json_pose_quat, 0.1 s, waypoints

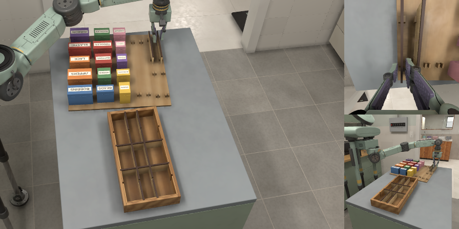R 832 269 925, 0 0 -100, -100 9 0, 18. Base. Camera 462 -1129 2136, 21 61 -76, 97 -23 8
{"arm": {"position": [0.832, 0.269, 0.925], "rotation": [0.002, 0.673, -0.740, -0.001], "gripper": 0.018}, "base": [0.000, 0.000, 0.000]}

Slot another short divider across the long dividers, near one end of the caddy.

{"arm": {"position": [0.832, 0.269, 0.923], "rotation": [-0.001, 0.671, -0.741, 0.001], "gripper": 0.017}}
